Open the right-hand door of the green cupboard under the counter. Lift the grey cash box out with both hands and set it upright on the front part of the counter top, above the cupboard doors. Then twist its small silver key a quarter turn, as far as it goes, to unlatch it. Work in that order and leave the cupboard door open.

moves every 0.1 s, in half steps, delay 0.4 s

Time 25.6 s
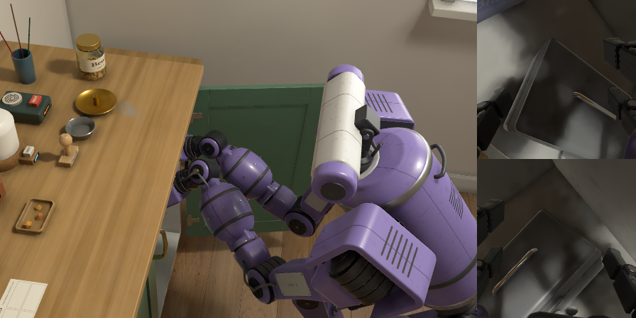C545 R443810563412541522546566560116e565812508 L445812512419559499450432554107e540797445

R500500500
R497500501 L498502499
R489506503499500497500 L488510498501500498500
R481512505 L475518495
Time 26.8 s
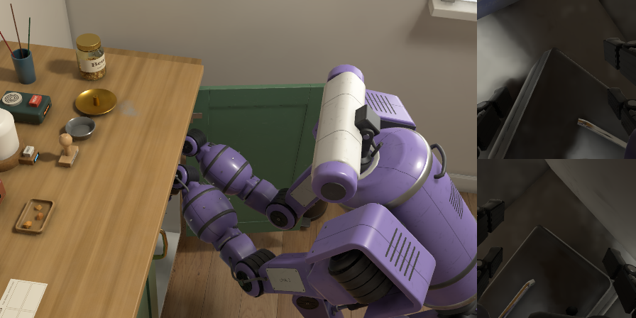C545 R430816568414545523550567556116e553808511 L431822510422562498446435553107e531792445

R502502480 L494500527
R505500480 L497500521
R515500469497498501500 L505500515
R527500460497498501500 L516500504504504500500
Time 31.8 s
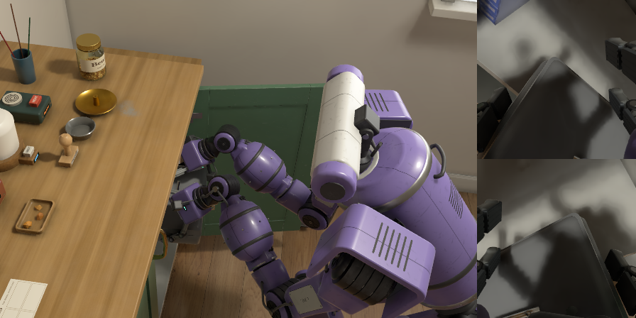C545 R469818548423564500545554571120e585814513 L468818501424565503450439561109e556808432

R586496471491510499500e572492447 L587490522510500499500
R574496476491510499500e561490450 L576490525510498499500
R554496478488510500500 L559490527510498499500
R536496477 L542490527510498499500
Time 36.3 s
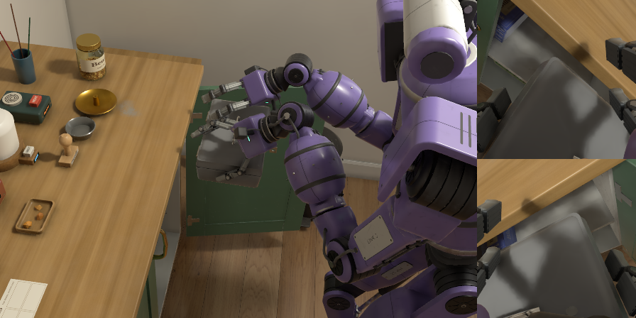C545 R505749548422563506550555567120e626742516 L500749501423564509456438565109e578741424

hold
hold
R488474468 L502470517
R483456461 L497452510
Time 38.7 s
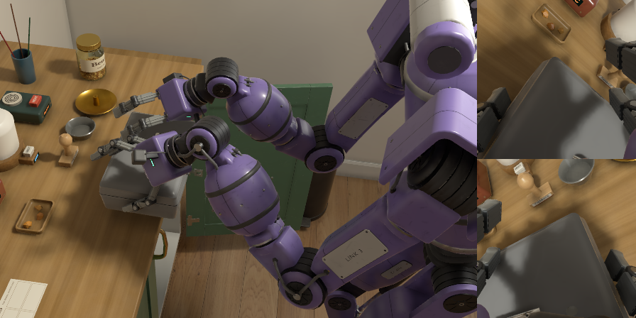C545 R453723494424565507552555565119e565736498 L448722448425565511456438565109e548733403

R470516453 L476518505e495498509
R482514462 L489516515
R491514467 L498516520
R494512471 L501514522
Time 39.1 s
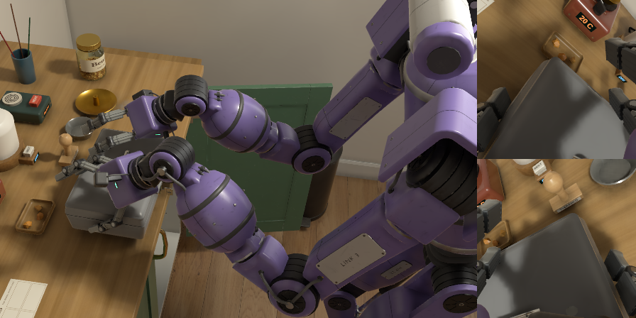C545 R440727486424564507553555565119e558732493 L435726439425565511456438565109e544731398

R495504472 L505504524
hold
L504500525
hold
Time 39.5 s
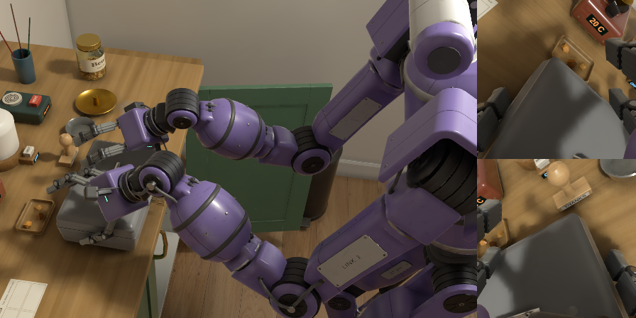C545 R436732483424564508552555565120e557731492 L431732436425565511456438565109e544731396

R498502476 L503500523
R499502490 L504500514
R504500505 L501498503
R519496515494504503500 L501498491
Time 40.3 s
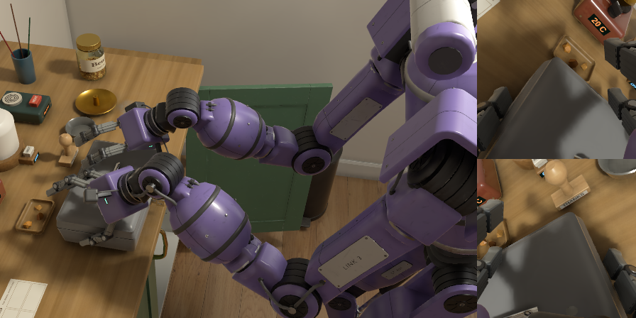C545 R438732485424564507553557563117e559733492 L431732435425565512455437563107e545731396

R582466489522490522470 L556478483
R573472484525488521500 L558478483
R566480480528490520460 L559480481498502499500
R558490475529492521464 L558482475497504501500e535512476
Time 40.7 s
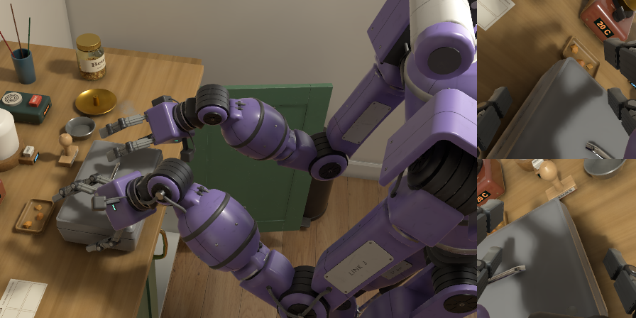C545 R455725485417555509545555570117e573739495 L439729430425565512455436562107e550734392

R554498471529492521466 L556484470495506501500e537512471
R548506468529492521500 L555486465491510504500e540508458
R544512463530492520475 L553490459490512506500
R542522455531492518500e565502507 L552492454488514505500
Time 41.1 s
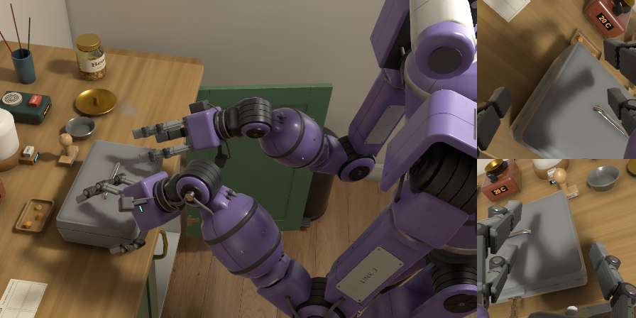C545 R470721481409539512530546584068e592744499 L452724426424564512456436564107e557737387

R538532450530494517478e560500500 L548494452487516506500
R534540445530494517500e556498491 L546494452487516506500
R532546440531496518500e548496484 L544494456488514505500
R527550441528496516500 L538496462488512505500
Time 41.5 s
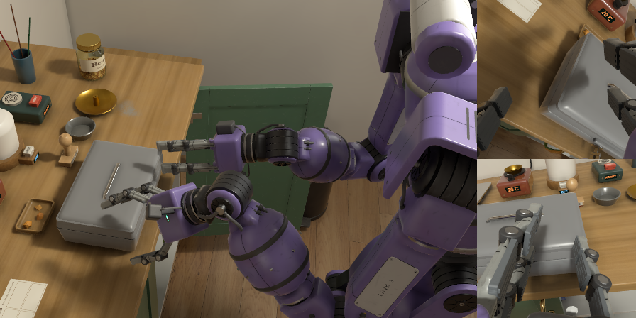C545 R481723473403522514520529594035e607745502 L464722417423562514465440572107e567738376

R521548447524496511500 L530498469491510504500
R514538460518498508500 L520498477494506503500
R509526473511498504500 L512498486496504502500
R502514488505498503500 L507498492
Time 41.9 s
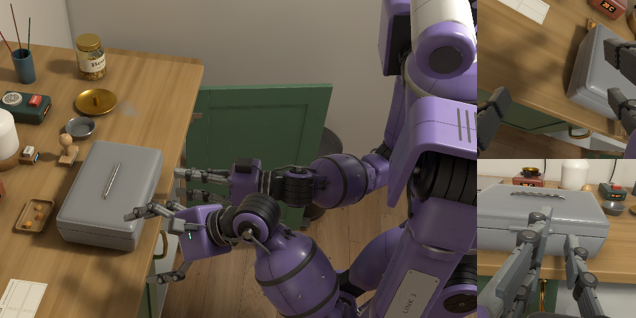C545 R488733460401505513514509599022e618745498 L474720408422560517476446581107e579736363

R499504497502500501500
R499500502
hold
hold
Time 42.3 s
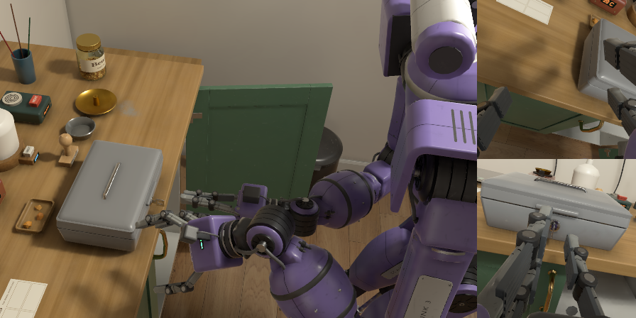C545 R490739454401499512512500599022e618745498 L478720404421559518480448583107e584734358

hold
R486500501
R469500501500502500500
R460498502
R459500504499502497500
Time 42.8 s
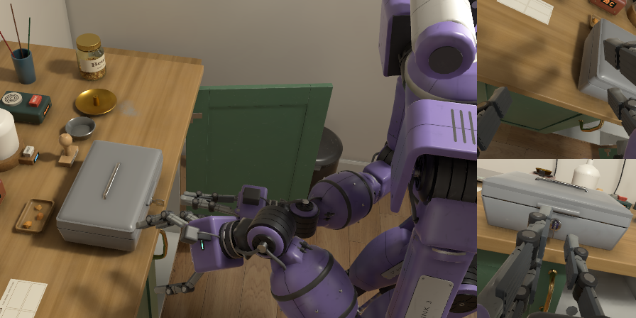C545 R490739454401500512512500599022e618745497 L478720404421559518480448583107e584734358

R462500506
R468500503
R473500503500500500500
R477500503500500500478
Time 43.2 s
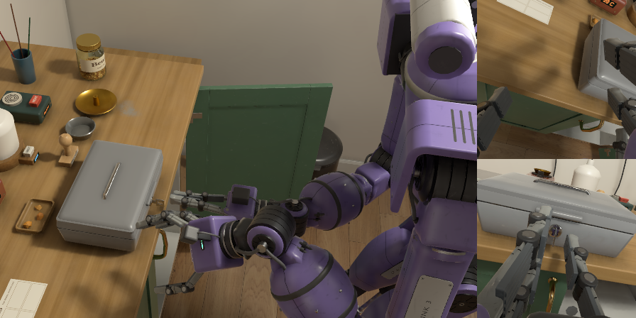C545 R483739454401500514514500599022e613745496 L478720404421559518480448583107e584734358

R486498504
R495500501
R498500499503500499500
R498500499504500500500
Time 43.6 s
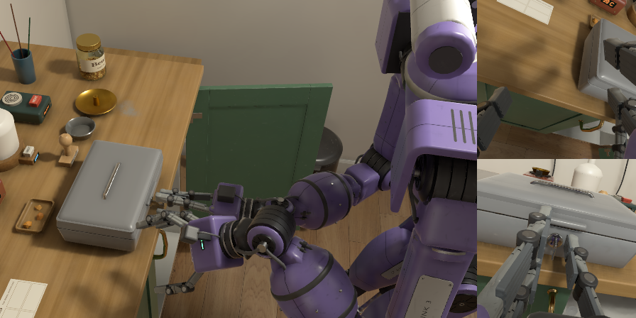C545 R475739455401500514514500599022e606745494 L478720404421559518480448583107e584734358

R498500499510500499500
R499500497518500497500
R500500496525500496500
R500502496533500496500
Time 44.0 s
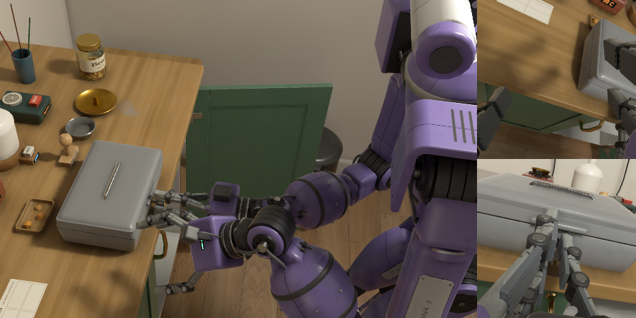C545 R475739455401500514514499599002e605745494 L478720404421559518480448583107e584734358

R500502496535500495500
R500502496536500493500e491502511
R499502497536500493500
R499502497535500495500
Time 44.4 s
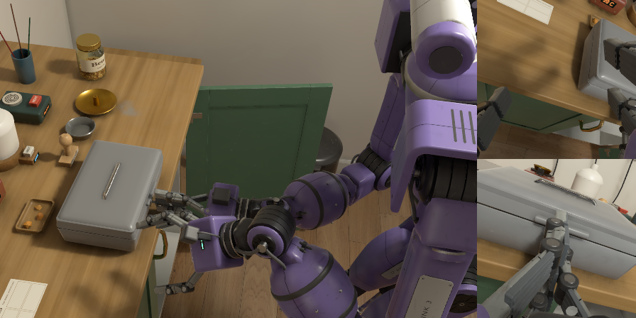C545 R474739455401500514514479597000e604745494 L478720404421559518480448583107e584734358

R499502497537500496500
R499502497538500494500
R499504497538500494500
R499504497541500493500
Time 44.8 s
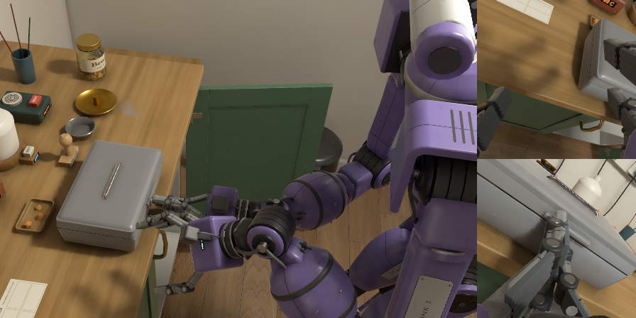C545 R474739454401500514513453587000e602745496 L478720404421559518480448583107e583734358

R499504497541500493500
R498504496538498494500
R498504496538498494500
R497504498538500494500
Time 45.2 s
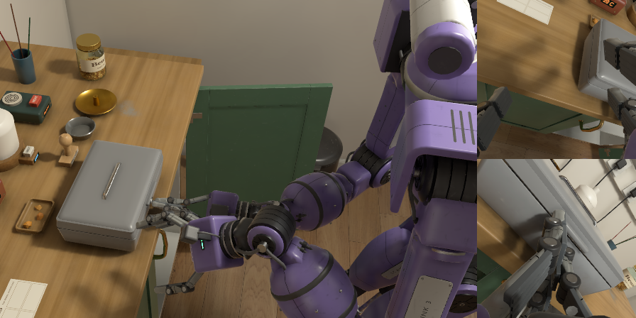C545 R474740453401500515510430571000e601745497 L478720404421559518480448583107e583734358

R497504498538500494500
R497504498538500494500
R498504499538500494500
R498504499536500493500
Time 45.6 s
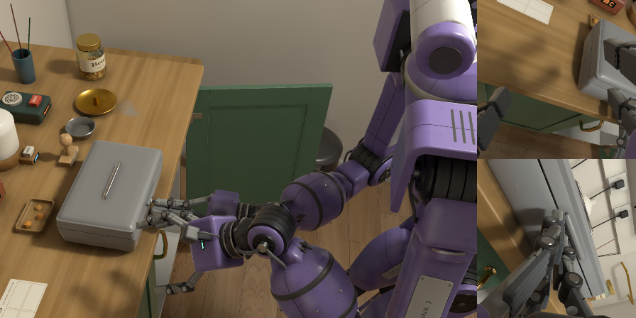C545 R474741452401500514507413549000e600745498 L478720404421559518480448583107e583734358

R497504501536500493500e489498512
R497504501535500495500
R497504501533498496500
R497504501528498495500
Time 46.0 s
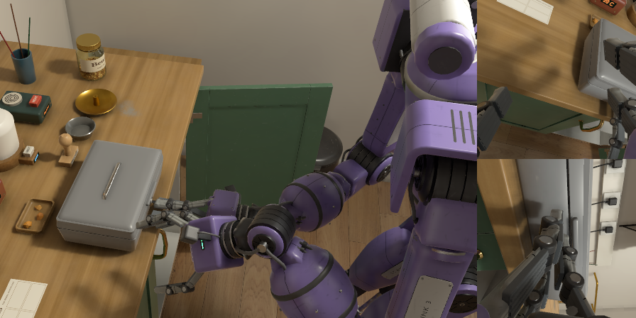C545 R474742452401500515503403522000e599745499 L478720404421559518480448583107e583734358

R497502501518500497500
hold
hold
R496502500504500500520
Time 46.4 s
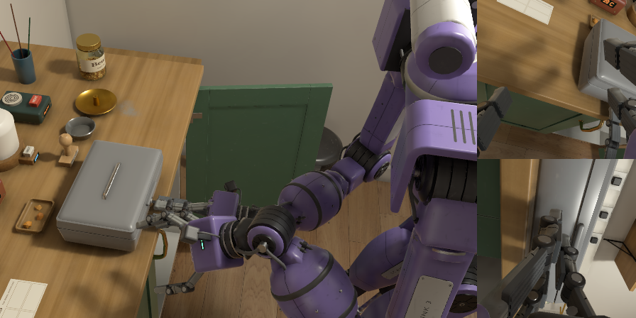C545 R474742452401500514500400499002e597745501 L478720404421559518480448583107e583734358

hold
hold
hold
hold
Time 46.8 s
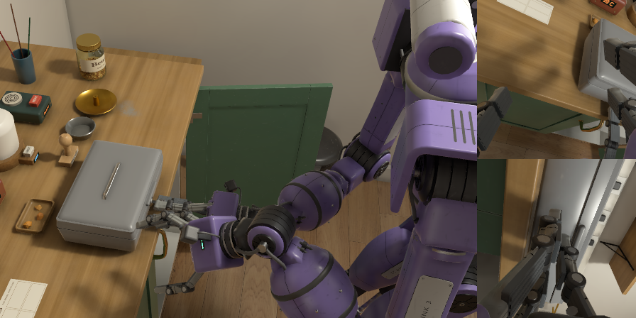C545 R474743452401500514500400496002e597745501 L478720404421559518480448583107e583734358

R500498500
R504498500
R517500498
R531500495
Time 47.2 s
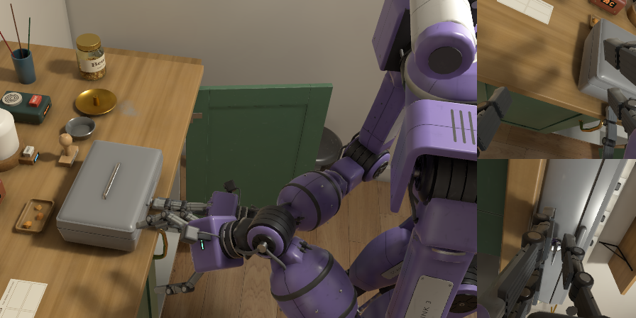C545 R474743452401500514499400495026e597745501 L477720404421559518480448583107e583734358

R546498492
R561496491
R570492490
R572486491
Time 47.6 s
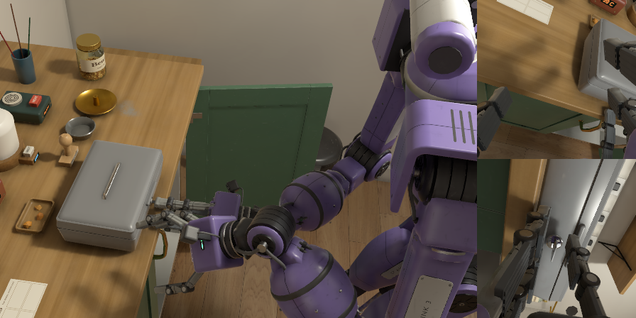C545 R478743452401500514499400495026e600745501 L478720404421559518480448583107e583734358

R568482490
R561482491
R546486492
R531492495
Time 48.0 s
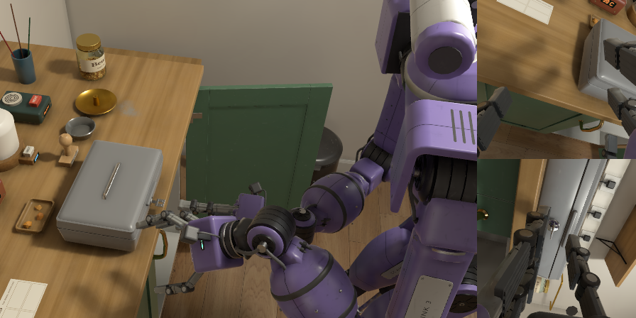C545 R493741450401500514499400495026e612745502 L478720404421559518480448583107e583734358

R514496496
hold
hold
hold
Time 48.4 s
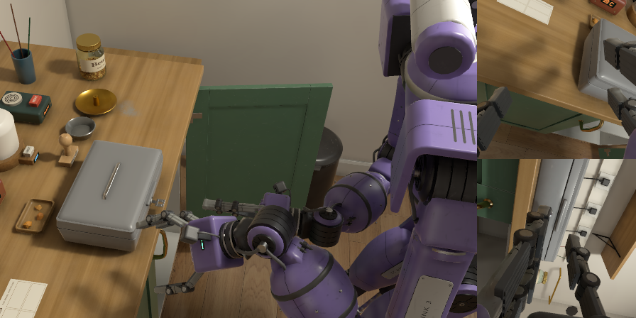C545 R503738448401500514499400495026e620744502 L478720404421559518480448583107e583734358

hold
hold
hold
hold
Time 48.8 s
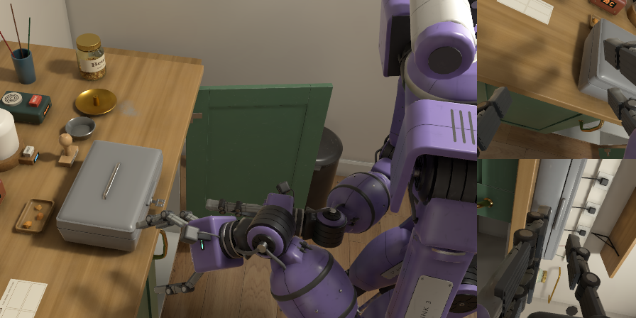C545 R504738448401500514499400495026e620744502 L478720404421559518480448583107e583734358

hold
hold
hold
hold
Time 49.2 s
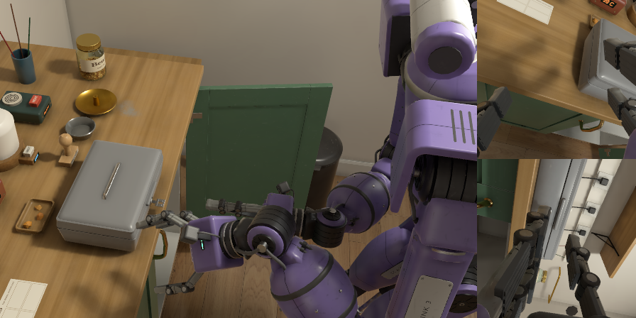C545 R504738448401500514499400495026e620744502 L478720404421559518480448583107e583734358

hold
hold
hold
hold
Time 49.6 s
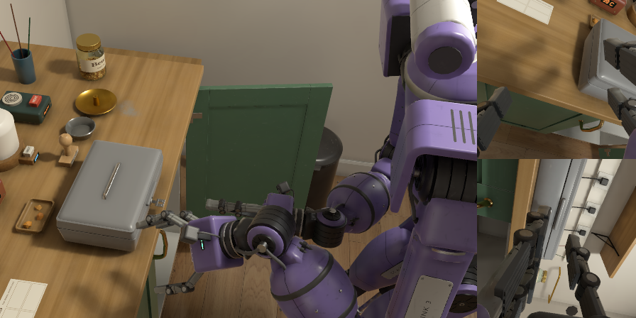C545 R504738448401500514499400495026e620744502 L478720404421559518480448583107e583734358

done
